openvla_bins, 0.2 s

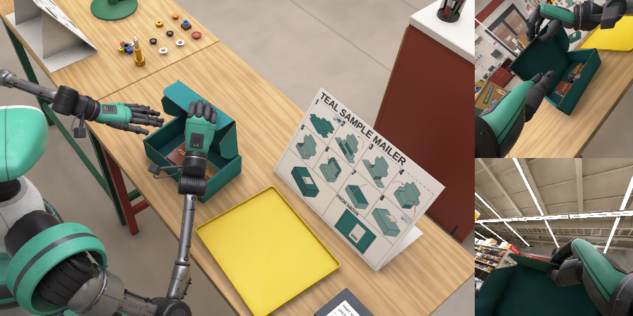R -111 -136 1361, 3 -68 74, 14 -73 -67, 1, tips 16 39 124, 22 55 124, 5 55 126, -12 56 121, -26 55 110. L -311 -59 1443, 16 57 81, -95 32 -4, 28, tips 55 -104 74, 27 -144 97, 4 -150 107, -18 -145 98, -40 -123 85. Base. Camera 2048, 0 -61 -79

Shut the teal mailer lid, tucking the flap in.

128 128 128 128 128 128 12 128 126 128 128 130 128 128 130 128 128 130 128 128 129 128 128 128 128 128 128 128 71 128 128 128 128 128 128 128 128 128 128 128 128 128 128 128 128 128 128
